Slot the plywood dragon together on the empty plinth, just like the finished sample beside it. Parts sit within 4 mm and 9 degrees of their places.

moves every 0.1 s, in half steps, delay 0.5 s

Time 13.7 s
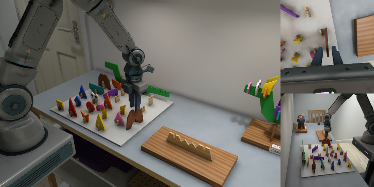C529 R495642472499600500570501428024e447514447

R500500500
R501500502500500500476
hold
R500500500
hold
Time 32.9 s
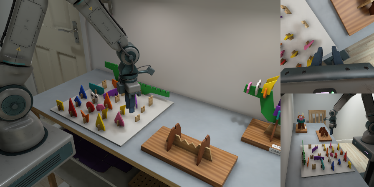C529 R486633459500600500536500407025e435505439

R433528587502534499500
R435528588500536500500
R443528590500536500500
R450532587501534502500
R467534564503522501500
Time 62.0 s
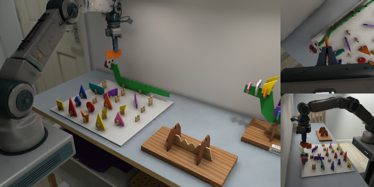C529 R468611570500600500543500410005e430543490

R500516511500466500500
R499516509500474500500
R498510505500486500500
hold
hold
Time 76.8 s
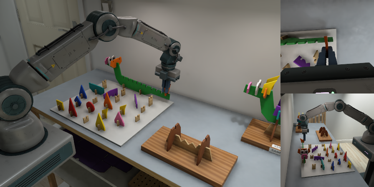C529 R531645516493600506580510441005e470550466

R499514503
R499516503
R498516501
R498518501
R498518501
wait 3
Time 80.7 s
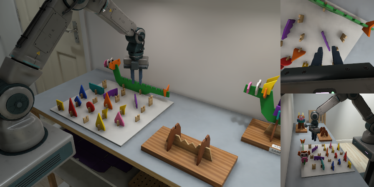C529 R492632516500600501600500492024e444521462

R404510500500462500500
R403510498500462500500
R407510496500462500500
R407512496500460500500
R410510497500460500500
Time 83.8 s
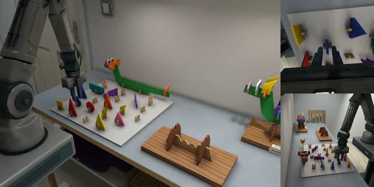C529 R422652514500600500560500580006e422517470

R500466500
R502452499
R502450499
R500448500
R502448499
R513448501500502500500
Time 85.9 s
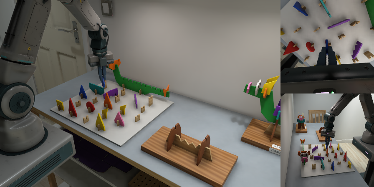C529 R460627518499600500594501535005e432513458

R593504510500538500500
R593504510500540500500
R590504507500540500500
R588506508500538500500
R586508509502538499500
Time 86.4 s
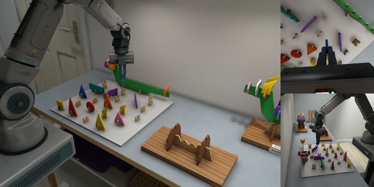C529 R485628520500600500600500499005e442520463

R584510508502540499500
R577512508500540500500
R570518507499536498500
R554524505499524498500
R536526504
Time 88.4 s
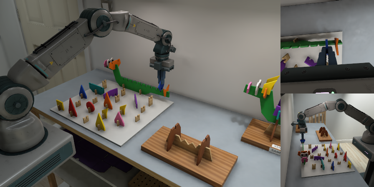C529 R527638525499600500580501441005e464549472

R500510500
R500508500500500500500
hold
hold
hold
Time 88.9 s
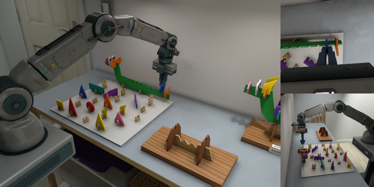C529 R528641524492600505580509441005e468552470

R500506500
R500510500
R498516501
R498518501
R498518501
R498518501
R498518501
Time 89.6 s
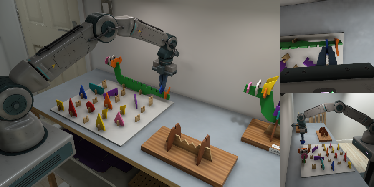C529 R528642524492600505580509441005e468553470

R498520501
R498518501
hold
hold
hold
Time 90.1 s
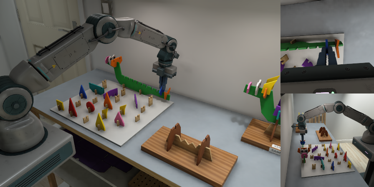C529 R528645524492600505580509441005e468554471

R498500501499500498500
R496494502498500496500
R497488503495500493500
R495486504494500492500
R495488504494500492500
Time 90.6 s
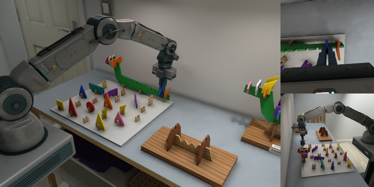C529 R528647524492600505580509441005e469555471

R496490502495500493500
R498496501
R500498500499500498510
R500500500
hold
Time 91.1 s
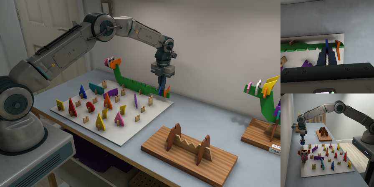C529 R527644525498600501580502440005e465552473

hold
R500496500
R500484500
R500470500
R498458501
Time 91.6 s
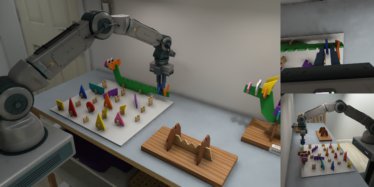C529 R527644525500600500580500440015e464551473

R493452499
R472458497501494502500
R449468491501486502500
R425480488500474500500
R414488487500466500509
R405496486498462501500
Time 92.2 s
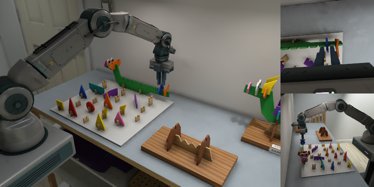C529 R526637525500600500580500440015e462547472

R402500485498462501500
R398504485500460500500e445448484
R395506484500460500500e447452483
R393506485500462500500
R392506485498462501500
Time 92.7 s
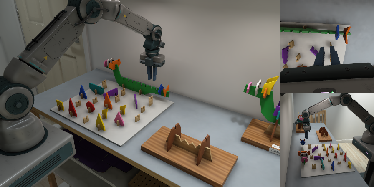C529 R510631523499600501590501457024e452531468

R389510484498462501500
R391512483500462500500
R391512483500462500500
R391510483500462500500
R389512484499460503500
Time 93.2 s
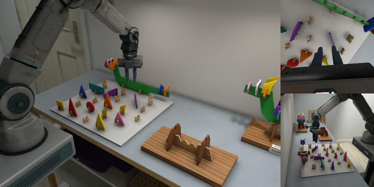C529 R484632519500600500600500490024e439519463

R389514484499460503500
R393514485500462500500
R393514485500462500500
R393514485500462500500
R396516486498462501500
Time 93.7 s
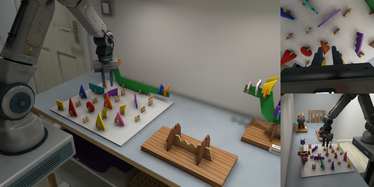C529 R456635514500600500597500524024e429512459

R400516486500462500500
R405516486501462502500
R409518486501462502500
R418522487498464501500
R438526492498476501500
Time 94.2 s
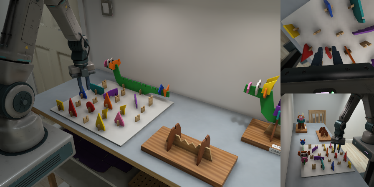C529 R428639510500600500583500556024e419509458

R461528495
R481518497
hold
R500500500
hold
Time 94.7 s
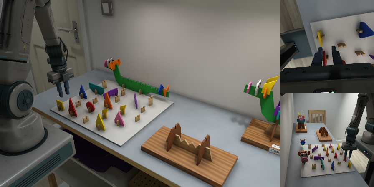C529 R406644507500600499561501580024e412510462

hold
R501506502
R502516504502502499500
R502524504
R500526500
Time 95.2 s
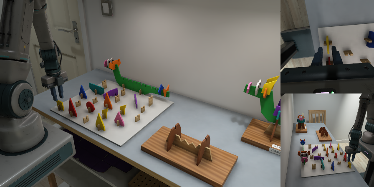C529 R402647506499600499559501580024e411511464

R500522500
R500518500
R500510500
hold
hold
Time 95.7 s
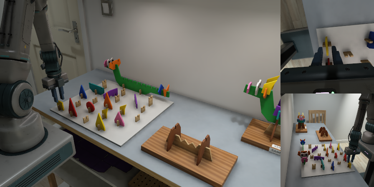C529 R402650507500600500560500580024e410513468

R500500500500500500476
hold
hold
hold
hold
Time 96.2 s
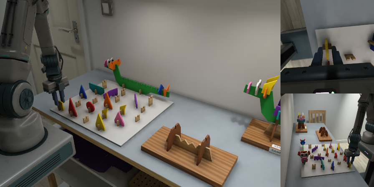C529 R402653506500600500560500580024e410515470

hold
R500484500
R500466500
R500452500
R502450499
R500448500
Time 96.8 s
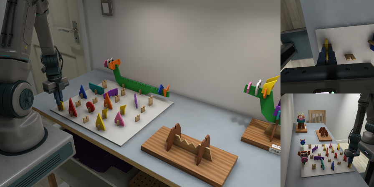C529 R402653506500600500560500580005e410515470

R502448499
R514452503
R531460506500504500500
R554470510500518500500
R573478512500532500500
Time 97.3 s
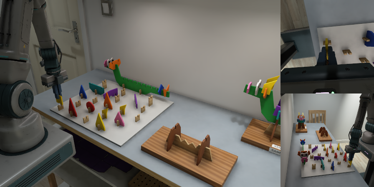C529 R402642506500600500560500580005e411509460

R588484517500540500500
R595490518500540500500
R599492519500540500500
R601494518500540500500
R604494519500540500500
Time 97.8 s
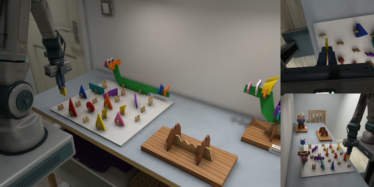C529 R412633508500600500569500572005e413505453

R606494518500538500500
R608496519499540498500
R609496521499540498500
R609498521500540500500
R608498519502538499500
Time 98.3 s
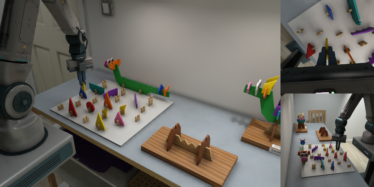C529 R437631513499600500590501544005e422508455

R608500519502540499500
R607498522500540500500
R606500520500540500500
R606502520499538498500
R604502519501538497500
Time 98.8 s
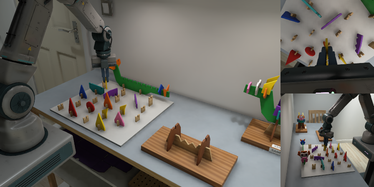C529 R465630519499600500599501510005e432514460

R602504520502538499500
R598506517502540499500
R594508516500540500500
R588510517500540500500
R581516516500536500500
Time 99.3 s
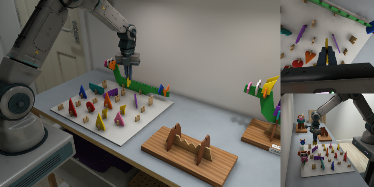C529 R492630524500600500597500475005e444525467

R561522511502524499500
R541526509
R519518505
R507508501
R500500500499500498500
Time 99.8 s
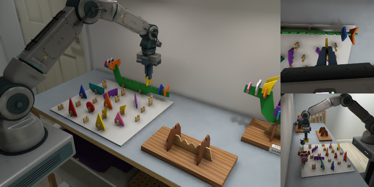C529 R515633528499600500583501444005e456540473

hold
hold
R501506502
R501512502501500502500
R499516503
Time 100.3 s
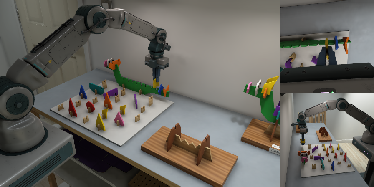C529 R521636529500600501580500440005e459546474

R500514500
R501512497502500504500
R505512496505500507500
R507512495506500508500
R507512495506500508500
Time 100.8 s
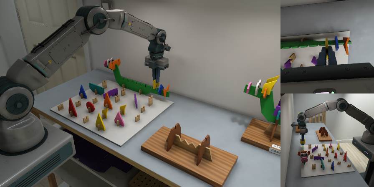C529 R521638530499600501580501440005e460548475

R504512498
R502512499
R500510500500500500500
hold
hold
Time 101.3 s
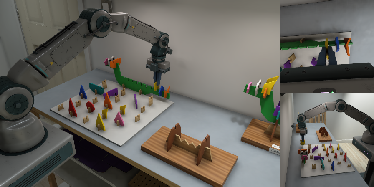C529 R522641529494600504580507440005e463550473

hold
R500504500
R499506503499500498500
R499510503
R499514503
R500516500
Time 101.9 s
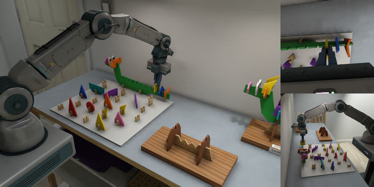C529 R522642529493600505580508440005e464551473

R498518501
R498520501
R497522503
hold
hold
hold
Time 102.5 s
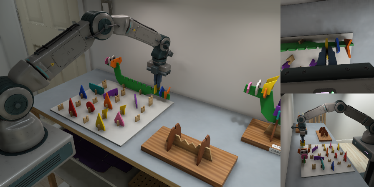C529 R522644529494600504580508441005e464552473

hold
R498500501499500498500
R498496501497500497500
R496494502496500495500
R496492502495500493500
R496492502497500493500
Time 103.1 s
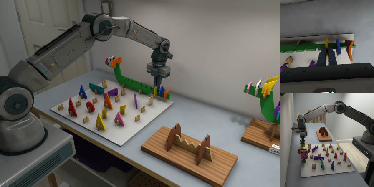C529 R522647529494600504580507440005e464553474

R496494502
R498498501499502498500
R500500500498500501510
hold
R500500500500500500500
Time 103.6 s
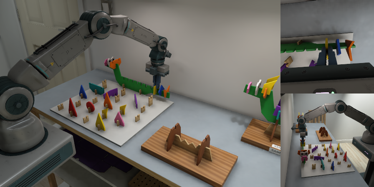C529 R521645530499600501580502440005e461551475

hold
R500496500
R500482500
R498468501
R493456499
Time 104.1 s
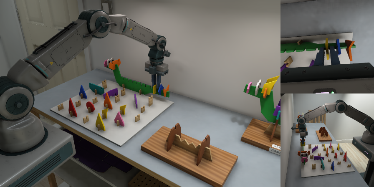C529 R521645530499600500580501440015e461551476

R485454496500498500500
R469460489500486500500
R451472482498470501500
R440482478498462501500
R436486477500460500509
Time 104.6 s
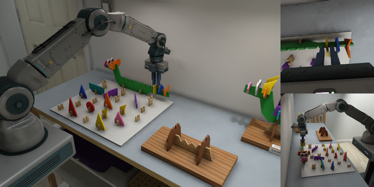C529 R520640530499600500580501440015e460547475

R433490476500460500500
R430494473500460500500
R427496472500458500500
R425496473500458500500
R425498473500460500500
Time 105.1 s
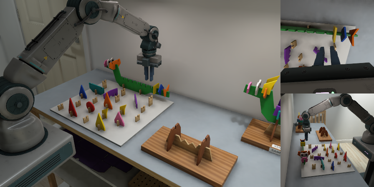C529 R508633525499600500592501461017e453534470

R425500473498460501500
R425500473498460501500
R424500474501458502500
R424502474501460502500
R425504473500460500500
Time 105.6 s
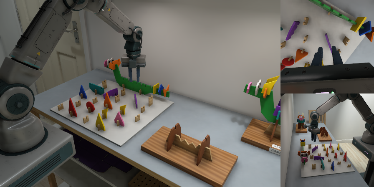C529 R490631518500600500600500496024e444522462

R425504473498460501500
R425506473498460501500
R428508474500460500500
R430512473500458500500
R431514475501458502500
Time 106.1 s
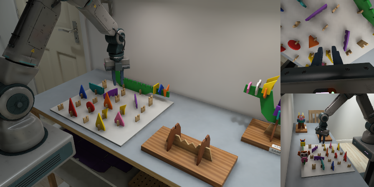C529 R471632511500600500595500532024e437513456

R436520477501460502500
R440530478500464500500
R446538480500466500500
R461544486500478500500
R477544492
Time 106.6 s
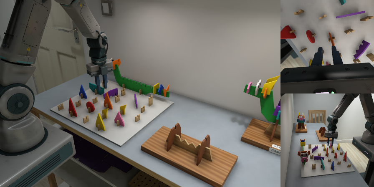C529 R452634505500600500577500564024e431509451

R492530497
hold
hold
R500498500
hold
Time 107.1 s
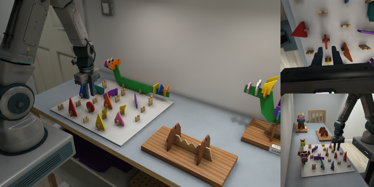C529 R441644500500600500560500580024e430510455

hold
R500508500
R500518500
R500524500498500501500e503512523
R500524500e503514523
R500522500e503512518
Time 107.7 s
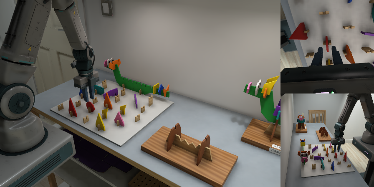C529 R440645500500600500560500580024e430511456

R500518500e505510513
R500510500e503506507
Re502502504
hold
R500500500500500500476
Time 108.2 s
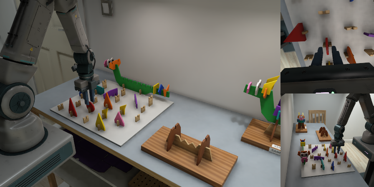C529 R440650500499600499560501580024e431514460

hold
hold
hold
hold
hold
R500484500
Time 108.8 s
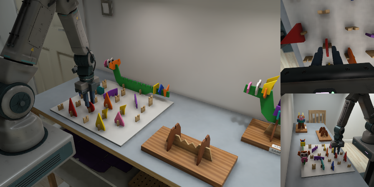C529 R440652500499600499560501580005e432514461

R500466500
R500452500
R500450500
R500448500
R502446499
R510442502
R518438507500504500500
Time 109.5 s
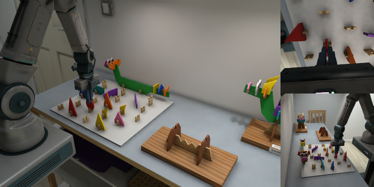C529 R440646500499600500560501580005e430511457

R532446515500518500500
R545460520500530500500
R554476525500538500500
R559484527500540500500
R561490526500540500500
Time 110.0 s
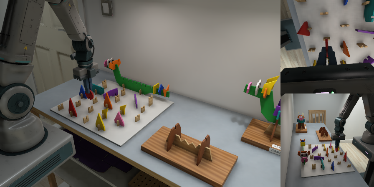C529 R442632501499600500561501579005e426505447

R564494527500540500500
R566496528500540500500
R565498531500538500500
R565500531502538499500
R567502530502540499500
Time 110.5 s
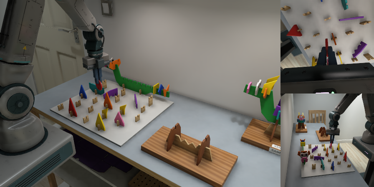C529 R455625507499600500583501556005e429507448

R567504530500540500500
R567504530500538500500
R568506532500538500500
R569506529499540498500
R567508530499540498500
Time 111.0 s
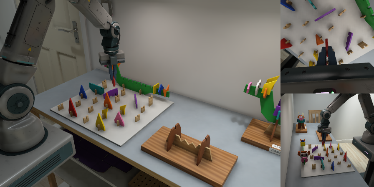C529 R472625515499600500597501525005e436512455

R565508531500538500500
R565508529502538499500
R565508529502540499500
R562510528500540500500
R559512527500538500500
